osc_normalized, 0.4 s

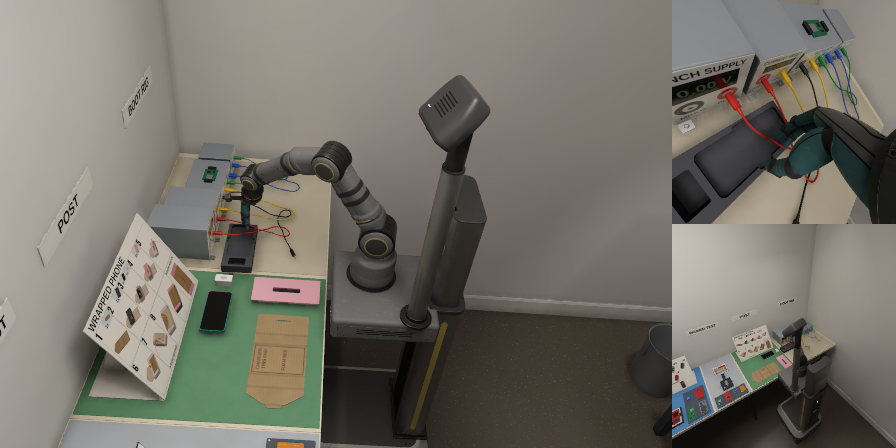R 461 -199 93, -3 34 -94, 22 -91 -34, 28, tips 12 19 105, 20 60 105, 5 60 106. Base. Camera 242 1213 1314, -4 -76 -65, -100 -1 8

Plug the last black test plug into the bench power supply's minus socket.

[-0.188, 0.003, -0.003, -0.013, 0.012, 0.724, 0.30, 0.000, 0.000, 0.000, 0.000, 0.000, 0.000, 0.000, 0.000, 0.000, 0.000, 0.000, 0.000]
